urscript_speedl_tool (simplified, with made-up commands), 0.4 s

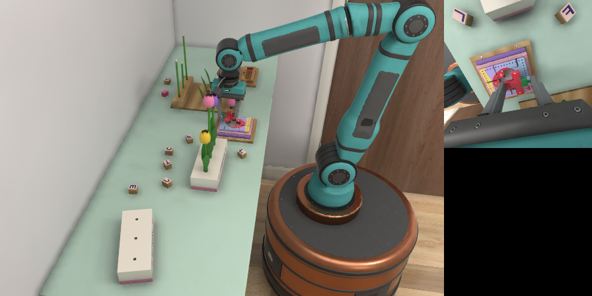R 26 880 1276, 0 100 0, -98 0 21, 49. Base. Camera 949, 0 63 78, 100 0 0

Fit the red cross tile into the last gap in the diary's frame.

speedl(in_tool([-0.002, -0.011, 0.019, -0.01, 0.00, -0.02]), a=5)
rq_move(148)
set_base([0.000, 0.000, 0.000])
